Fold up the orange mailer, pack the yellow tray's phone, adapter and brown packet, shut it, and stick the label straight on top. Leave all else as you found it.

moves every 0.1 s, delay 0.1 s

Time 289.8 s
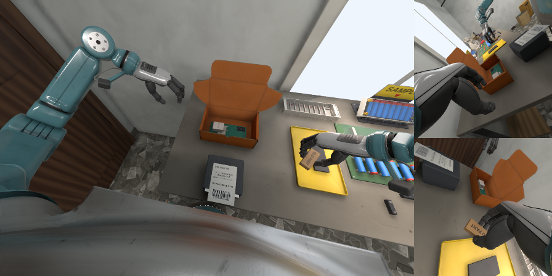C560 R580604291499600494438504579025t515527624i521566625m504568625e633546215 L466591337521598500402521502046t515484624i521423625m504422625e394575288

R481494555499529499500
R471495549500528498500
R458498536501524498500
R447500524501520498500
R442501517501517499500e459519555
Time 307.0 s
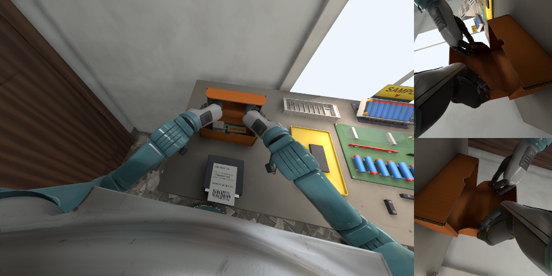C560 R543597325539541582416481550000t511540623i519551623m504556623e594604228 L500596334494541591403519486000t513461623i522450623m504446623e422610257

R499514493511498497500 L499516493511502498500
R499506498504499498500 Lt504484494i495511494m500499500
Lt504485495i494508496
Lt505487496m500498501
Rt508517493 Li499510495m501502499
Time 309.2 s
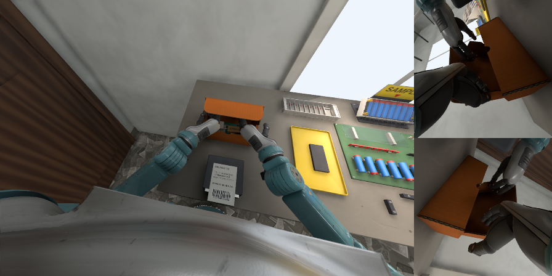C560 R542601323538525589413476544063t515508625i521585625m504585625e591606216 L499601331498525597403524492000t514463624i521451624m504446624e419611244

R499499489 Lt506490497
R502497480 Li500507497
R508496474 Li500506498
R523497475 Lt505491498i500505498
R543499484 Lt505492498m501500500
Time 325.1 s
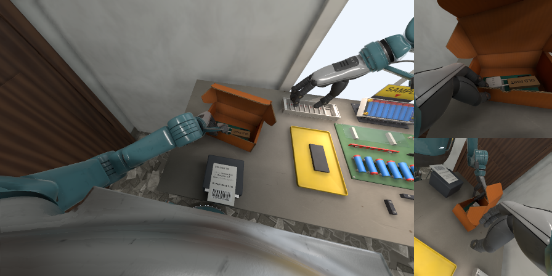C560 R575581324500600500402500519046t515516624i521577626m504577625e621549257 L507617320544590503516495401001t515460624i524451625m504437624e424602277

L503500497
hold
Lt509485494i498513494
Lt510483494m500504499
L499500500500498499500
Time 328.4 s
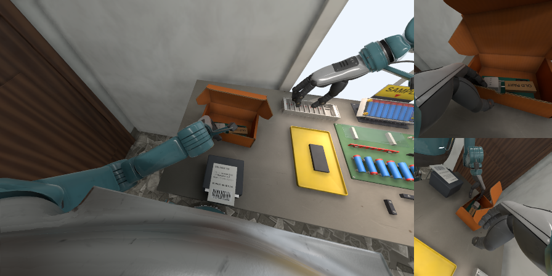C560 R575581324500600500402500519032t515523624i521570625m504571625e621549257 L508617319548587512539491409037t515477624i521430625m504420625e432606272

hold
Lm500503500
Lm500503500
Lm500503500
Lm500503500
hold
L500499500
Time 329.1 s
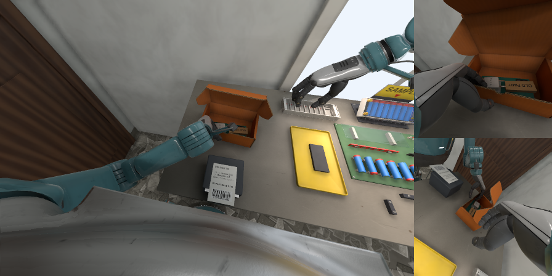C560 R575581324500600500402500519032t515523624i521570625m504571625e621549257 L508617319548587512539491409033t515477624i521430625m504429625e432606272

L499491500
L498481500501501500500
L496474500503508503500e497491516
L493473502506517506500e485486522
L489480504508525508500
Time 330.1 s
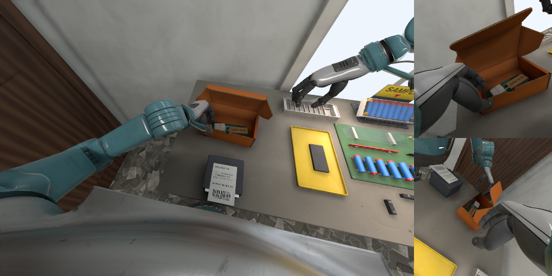C560 R575581324500600500402500519032t515523624i521570625m504571625e621549257 L500604321535594504478513403032t515477624i521430625m504429625e414595283

L488497505511532509500e466469509
L488498505510532510500e471469508
L488497504510532510500
R499501500501499500500 L489497504510532509500
R495502496509496499500 L489497504510532509500
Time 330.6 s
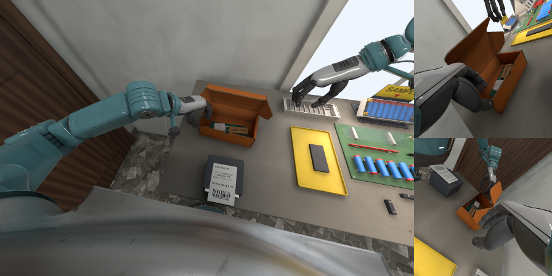C560 R575581324500600500402500519032t515523624i521570625m504571625e621549257 L493602323521598507426520436032t515477624i521430625m504429625e398579287

R489504492519493497500 L488498504511532510500
R486505489524490496500 L488498503511532510500
R485505488525489497500 L488498503511532510500
R485505489525490497500 L489497504512531509500
R486506489525490497500 L490495504514531508500
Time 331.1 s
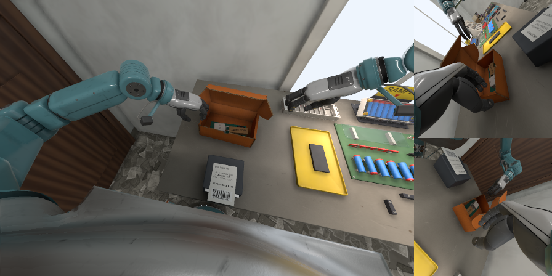C560 R569583320502593536400501504032t515523624i521570625m504571625e626551247 L487601326510598517401512491032t515477624i521430625m504429625e392568291

R486506489525489497500 L491493503518529506500
R486507490525489497500 L493491503522526503500
R486508490525490497500 L497489503526522498500
R486508491525490497500 L500488503528518494500
R485510495525490497500 L501487503530516492500
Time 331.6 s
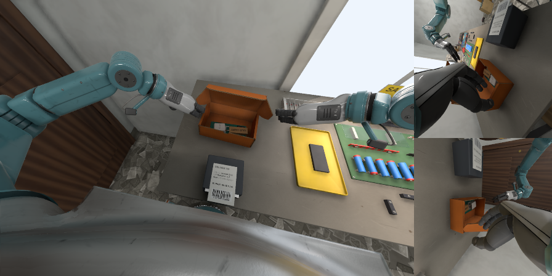C560 R561585317497568574401509487032t515523624i521570625m504571625e630554232 L484596329520586548408500538032t515477624i521430625m504429625e389563291

R484513502523490497500 L502487505530516491500
R486514511515493498500e497511505 L505489509530515491500
R490514519507497500500 L509493512529514491500
R493512521 L513501516520510494500
R495511519500500500500 L516509518509505497500
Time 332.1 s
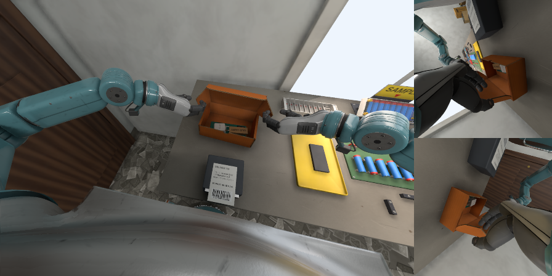C560 R554591322488545589404516479032t515523624i521570625m504571625e629558231 L488589334547547575420487558032t515477624i521430625m504429625e383563283

R497507512 L516511517
L514511515
L508507509
hold
L500500500
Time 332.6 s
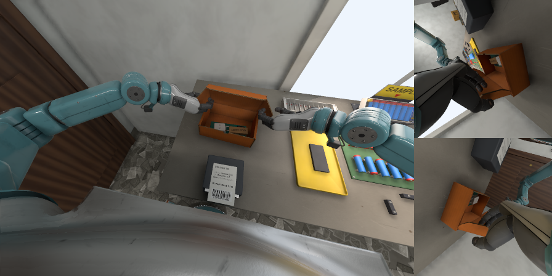C560 R553593326489545589404517479032t515523624i521570625m504571625e627562235 L494594341549544575421486560032t515477624i521430625m504429625e390569288

hold
hold
R496500501500501500500t500505500i500496500m500495500 L496500504500502501500t500496500i500504500m500504500
R493500501 L493500507500504501500
R494500501500501499500i500495500m500495500 L494499506500503500500t500496500i500504500m500504500e497493501
Rt500503500i500495500m500495500 Lt500496500i500504500m500504500
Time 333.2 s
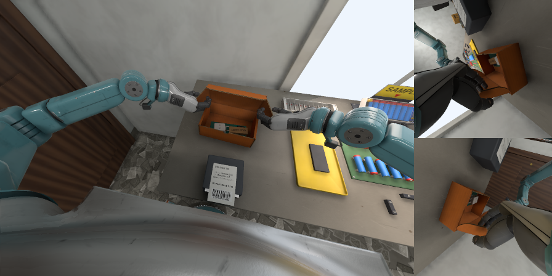C560 R551593326490545589403517480024t515527624i521567625m504567625e627563236 L493594343551544574423486562026t515473624i521433625m504433625e390568288

R499499500500501501500t500503500i500495500m500495500 L500500500i500504500m500504500
R499500499500502501500t500503500i500495500m500495500 L501501499500498499500t500497500i500504500m500504500
R499500500500502501500t500503500i500495500m500495500 Lt500497500i500504500m500505500
R498500500500503501500t500503500i500495500m500495500 L501500499499497499500t500496500i500504500m500505500
R498498501498506503500t500504500i500495500m500495500 L502498500496494499500t500496500i500504500m500505500
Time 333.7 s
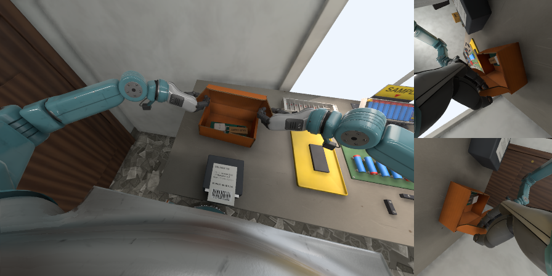C560 R551593326492545589403516483013t516531624i521559625m504559625e626564236 L493594343551543574422487561015t515469624i521439625m504439625e389567288

R497497502496509504500t499504500i500497500m500497500 L504497501494491499500t500496500i500504500m500504500
R495498503495513505500t499504500 L505497500493489499500t500496500i500504500m500503500
R494498503496515506500t500504500 L506497500494488498500t500496500
R494498503497516506500t501508498i499494498m500497499 L505498500495489498500t500494498i500503499m500502499
R494498503497516506500t502516494i499488495m500494497 L505497499495489498500t501486494i500508496m500505497
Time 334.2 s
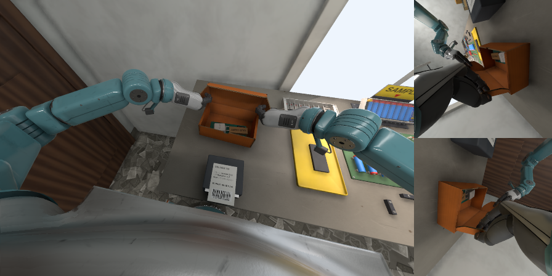C560 R549592327506551586400507503005t515536624i521555625m504556625e623570238 L494593343538550578412494547005t515464625i521444625m504444625e391569289

R494498504497515505500t502515494 L506498498495487499500t502479491i499513494m501508496
R494499503498514504500i500492497m501492497 L507499498496485498500t502482492
R494499503499513504500 L507499498497485497500t502482492m501508496
R494499503499513504500 L506499497497485497500t502481492i499511495m500509496
R494500503499513504500t501513495m500494497 L506499497497485498500
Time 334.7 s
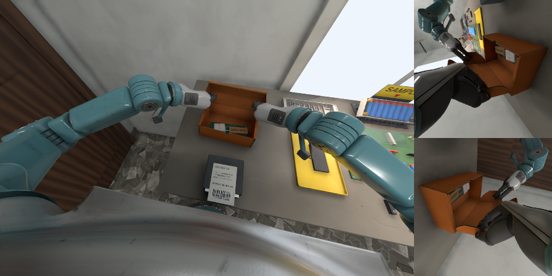C560 R547592328523555580404499528000t515538623i521550624m504554625e614581242 L497592342521555581403500525000t516460623i520448623m505445624e397578288

R493500503499512503500t501511496i499495498m500495498 L507500497498485498500i500512495
R493501502499511503500t501510497i499496499 L507500497498486497500
R493502502501511503500t501509497i499497499m500496498 L506500497499486497500
R494505500506511503500t501508497 L505502495501488496500t502482493i499510496m500507497
R494509496512510502500t501507498i500498499m500497499 L503504493505491496500t502484494i499509496
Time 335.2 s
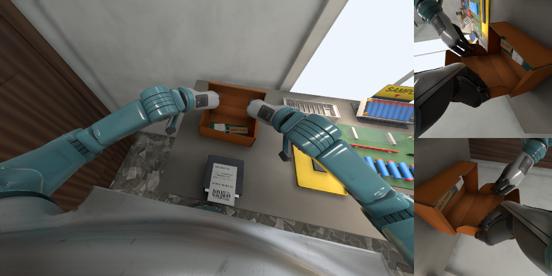C560 R544592329536557574412493548000t515537624i521550624m504553625e604590246 L499592341502557582400506499000t516460623i521448624m504446624e408589287

R495513492516506500500t501506498i500499499m500498499 L502505493506492496500t501485494i499508496m500506497
R497516491517502499500t501508498 L502506493507492496500t501487495i500507497m501505498
R498518491516498499500t503508498 L501509491511493495500t501488496i500506498
R499517492515497498500t504509497i500497499m501496498e501508466 L499512488514495494500t501489496i500506498m501504498
R500516493512497498500t505509497i500496499 L499514487515497494500t500489496
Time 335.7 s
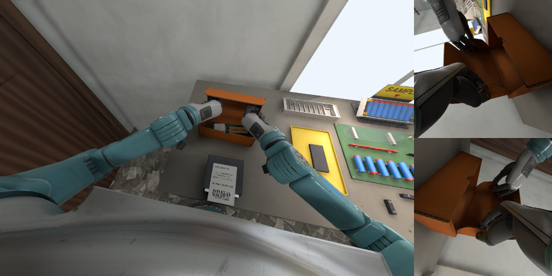C560 R542597326540535584416479549000t513538623i521551624m504554625e598600232 L500596337495545589402516487000t516461623i521448624m504446625e413599277

R500514495508497498500 L499515489515499496500t500490497i499505498
R500510497504497498500t504510497m500495498 L499513492512500497500t500491497i499504498m500503499
Rt504510497 L498511494508502498500
L499507497504502500500t501490497i500505498m500504499
hold
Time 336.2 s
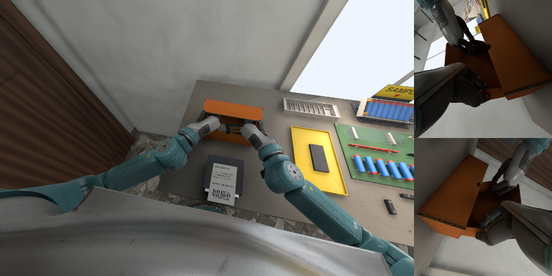C560 R542601324538525589413476544000t514537624i521550624m504553625e598602223 L499601333498526597403524491000t514461623i520448624m504446625e411605260

Rt504509498i499497499m500497499 L500502500500500500500
Rt504508498 Lt503491497i500503499
Rt504507498i500498499 L500502501t503493498m500503499
Rt503506498i500499499m500498499 Lt503494499i500501500
Rt501503499i500499500m500499500 Lt503496499m500502499
Rt499500500i499500500m500499500 Lt503496499i499500500
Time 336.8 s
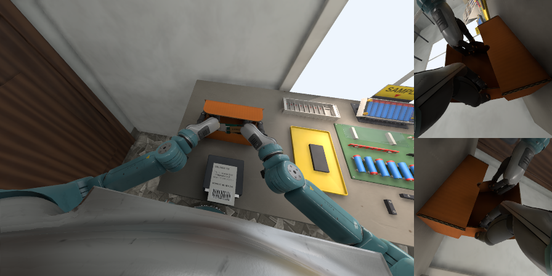C560 R542601324538525589413477544000t515537624i521551624m504553625e598602223 L499601332498525597403524492000t514462624i521448624m504446625e410605259

Rt500499500i500501500m500501500 Lt503498499i500499500m500501499
Rt500499500i500502500m500502500
Rt501499500i500503500m500503500 Lt502499500
Rt501499499i500503500m500503500 Lt502496499i500501500
Rt501493500i500511501m500510500 Lt502492497i500503499m500502499
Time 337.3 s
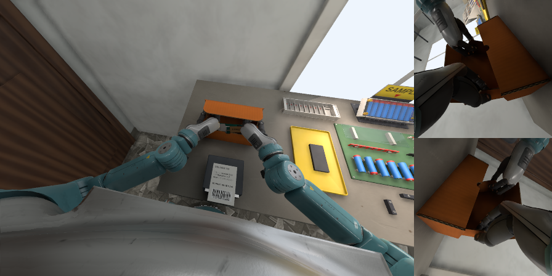C560 R542601324538525589413476544006t514533625i520553624m504556625e598602223 L499602332498525597403524492002t515464624i521447624m504446625e410605259

Rt502486499i500517501m500515500 Lt503490497i500504499m500503499
Rt502479499i501520501m500516500 Lt502492498
Rt501480499i501520500m500517500 Lt502491498
Rt500486500i500516500m500516500 Lt502492498
Rt499495501i500510500 Lt502494498i499502499
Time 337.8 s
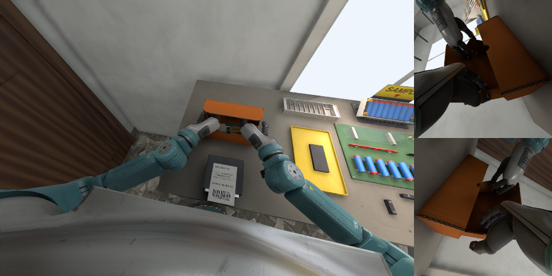C560 R542601324538525589413476544052t516510624i521578625m504577625e598602223 L499601333498525597403524492000t515462624i521448624m504446625e410605259

Lt502496499i500500499m500502500
Lt502498499
Li500499500m500501499
Lt502498499i500499501
R499500496 Lt502496499i500500501m501502499
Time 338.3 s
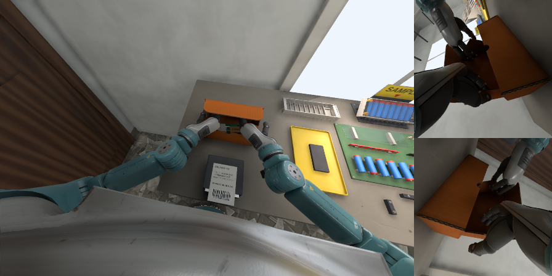C560 R542601324538525589413476544062t515508625i521585625m504585625e598602223 L499601333498525597403524492002t515463624i521447624m504446625e410605259

R498499488 Lt502492498i500503499m501503499
R497499480500501500500 Lt502490497i499505498m500504499
R496499474 Lt502491497
R503499471 Lt502493498i500502499
R518499469500501500500 Lt502494499m501503499
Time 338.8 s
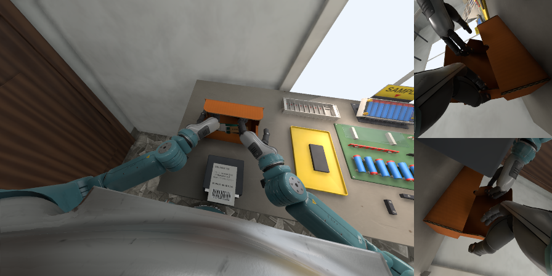C560 R541601315538525589413476544062t515508625i521585625m504585625e598602217 L499602333498525597403524492000t515462624i520448624m504446625e410605259

R534499476 Lt502495499i500501500
R546500490e537466478 Lt502496499m500502499
R544495504496497502500e546454500 Lt502497499i500499500m500502499
R531485511487490504500 Lt502498499i500499500
R518478513481487504500 Lt501499499m500501499
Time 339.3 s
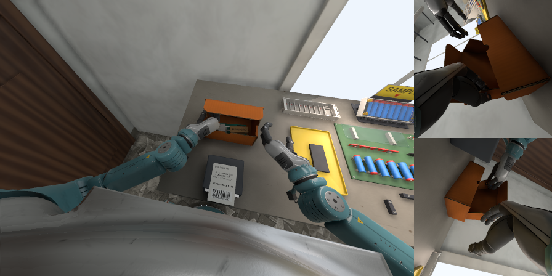C560 R559599309535530589413477542062t515508625i521585625m504585625e614588206 L499601333498525597403524492001t515463624i521447624m504446625e410605259

R510479510481487504500
R505483508483488504500 Lt502496499i500501500m500502499
R503484507484489504500 Lt502491498i500503499m500503499
R503484508485490504500 Lt503487496i500506498m500504498
R503484508486491505500 Lm500505498
